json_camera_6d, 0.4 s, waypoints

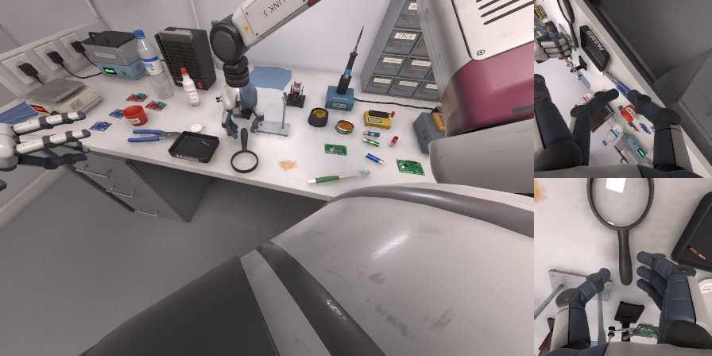R -72 -155 562, 0 58 82, -100 7 -5, 39, tips 0 -28 145, 23 28 146, 0 28 147, -23 28 146. L -446 -58 421, 53 -5 85, -72 50 48, 11, tips 0 15 145, 23 -102 129, 0 -14 147, -23 -102 129. Camera 422, 0 -57 -82
{"right": {"position": [-0.072, -0.155, 0.562], "rotation": [0.086, 0.814, -0.574, -0.996, 0.072, -0.047], "gripper": 0.039, "thumb": [0.000, -0.028, 0.145], "index": [0.023, 0.028, 0.146], "middle": [0.000, 0.028, 0.147], "ring": [-0.023, 0.028, 0.146]}, "left": {"position": [-0.446, -0.058, 0.421], "rotation": [0.447, 0.864, -0.233, -0.721, 0.502, 0.477], "gripper": 0.011, "thumb": [0.000, 0.015, 0.145], "index": [0.023, -0.102, 0.129], "middle": [0.000, -0.014, 0.147], "ring": [-0.023, -0.102, 0.129]}}

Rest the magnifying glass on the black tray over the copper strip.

{"right": {"position": [-0.078, -0.146, 0.593], "rotation": [0.088, 0.816, -0.572, -0.996, 0.073, -0.049], "gripper": 0.038, "thumb": [0.000, -0.029, 0.145], "index": [0.023, 0.027, 0.146], "middle": [0.000, 0.027, 0.147], "ring": [-0.023, 0.027, 0.146]}, "left": {"position": [-0.446, -0.058, 0.420], "rotation": [0.447, 0.864, -0.233, -0.721, 0.502, 0.478], "gripper": 0.012, "thumb": [0.000, 0.016, 0.145], "index": [0.023, -0.102, 0.130], "middle": [0.000, -0.013, 0.147], "ring": [-0.023, -0.102, 0.130]}}
